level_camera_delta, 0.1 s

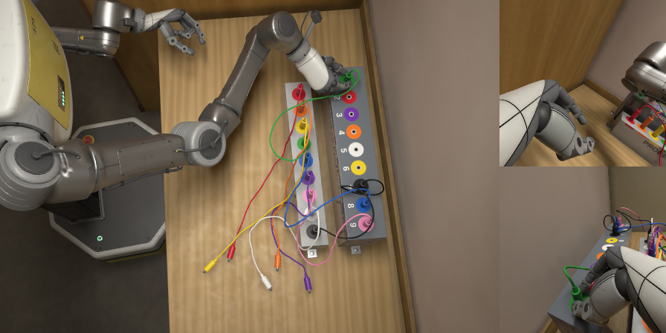R 240 1279 556, 69 70 18, 25 -1 -97, 6, tips 16 35 134, 17 66 136, 7 48 68, -11 46 60. L -152 1299 660, 66 50 -56, -65 0 -76, 12, tips 15 -30 134, 17 -71 135, 7 -47 80, -11 -44 71. Base. Camera 1460, -1 97 24, 100 1 0

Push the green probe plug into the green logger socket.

R490485498500500500509t499494500i499506500m500498506r500499506 L500500500500500500499t500499500i500500500m500500500r500500500 B500500500
